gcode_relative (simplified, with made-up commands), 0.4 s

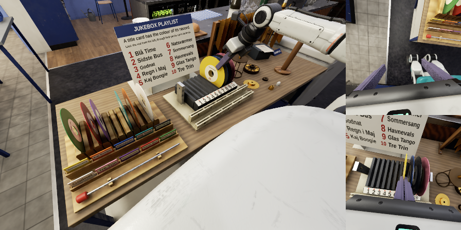R 457 -627 950, 47 -4 -88, -10 -100 -1, 1. L 270 280 1062, 0 0 -100, 12 -99 0, 128. Base. Head -41 49. Camera 129 -51 1303, 50 -43 -75, -65 -76 0

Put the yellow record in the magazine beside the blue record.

T1 G91 G1 X0.1 Y-0.3 Z-3.7 A-0.2 B-0.2 C0.0 S0.0
